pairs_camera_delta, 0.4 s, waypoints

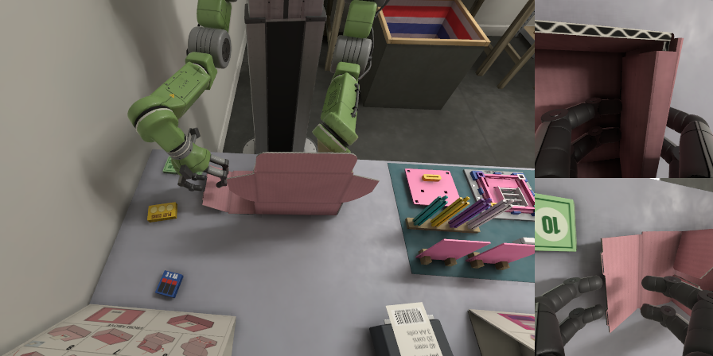R -153 13 727, 31 53 79, 95 -15 -27, 43, tips 18 -31 134, 18 27 131, -18 27 131, -18 -32 131. L 190 45 757, 19 55 82, 98 -9 -16, 5, tips 17 12 130, 18 -9 128, -18 -10 128, -18 11 130. Base. Camera 661, -1 -55 -84

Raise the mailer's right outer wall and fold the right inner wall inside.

R: position x=-12 y=+20 z=+28 rotation rx=-0.1 ry=+2.2 rz=-1.5 grip=-3 thumb thumb_x=+0 thumb_y=+3 thumb_z=-3 index index_x=+0 index_y=+0 index_z=+0 middle middle_x=+0 middle_y=+0 middle_z=+0 ring ring_x=+0 ring_y=+3 ring_z=-1 | L: position x=+2 y=+4 z=+9 rotation rx=+0.4 ry=+1.6 rz=-1.1 grip=-5 thumb thumb_x=+1 thumb_y=-16 thumb_z=-11 index index_x=+0 index_y=+24 index_z=-16 middle middle_x=+0 middle_y=+24 middle_z=-17 ring ring_x=+0 ring_y=-26 ring_z=-19 | base forward=+0 left=+0 turn_left=-0.1
